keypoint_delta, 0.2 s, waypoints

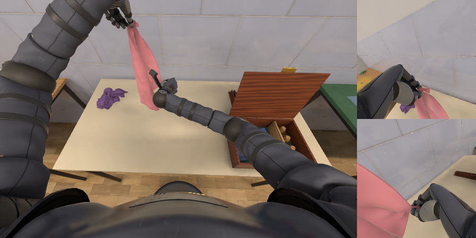R -82 481 549, -48 54 69, 82 -2 58, 0, tips 15 38 125, 20 49 125, 5 49 126, -13 47 121, -28 49 109. L -181 194 550, 9 90 42, 68 25 -69, 0, tips 13 -35 124, 19 -50 125, 2 -48 125, -12 -47 122, -28 -49 109. Base. Head 0 57. Camera 708, 0 84 54, 100 0 0

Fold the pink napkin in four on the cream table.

R522477508491513480496512488t504531485i499483492m500490495r500500500l500501500 L495504506496503495498502497t505472488i500515493m502509495l500500500
